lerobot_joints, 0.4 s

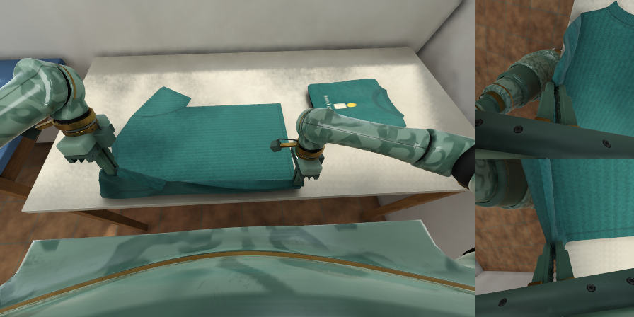R joints 51 46 -78 112 104 -109 9, 312 -199 878, -26 0 -96, 96 1 -26, 6. L joints 45 60 -48 118 136 -139 14, 324 305 995, -30 -1 -95, 95 0 -30, 5. Torso joints 408. Base. Camera 108 -3 1425, 46 -2 -89, -5 -100 0
{"right_j1.pos": 51.4, "right_j2.pos": 45.9, "right_j3.pos": -78.1, "right_j4.pos": 111.9, "right_j5.pos": 104.3, "right_j6.pos": -108.7, "right_j7.pos": 8.7, "right_grip.pos": 5, "left_j1.pos": 44.8, "left_j2.pos": 60.2, "left_j3.pos": -48.4, "left_j4.pos": 118.0, "left_j5.pos": 135.9, "left_j6.pos": -138.6, "left_j7.pos": 13.8, "left_grip.pos": 5, "t1.pos": 407.6, "forward.pos": 0.0, "left.pos": 0.0, "turn_left.pos": 0.0}

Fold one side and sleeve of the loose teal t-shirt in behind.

{"right_j1.pos": 53.4, "right_j2.pos": 42.9, "right_j3.pos": -78.1, "right_j4.pos": 104.3, "right_j5.pos": 110.0, "right_j6.pos": -110.7, "right_j7.pos": 5.2, "right_grip.pos": 7, "left_j1.pos": 50.3, "left_j2.pos": 52.6, "left_j3.pos": -50.9, "left_j4.pos": 104.4, "left_j5.pos": 134.5, "left_j6.pos": -142.2, "left_j7.pos": 9.9, "left_grip.pos": 6, "t1.pos": 407.6, "forward.pos": 0.0, "left.pos": 0.0, "turn_left.pos": 0.0}
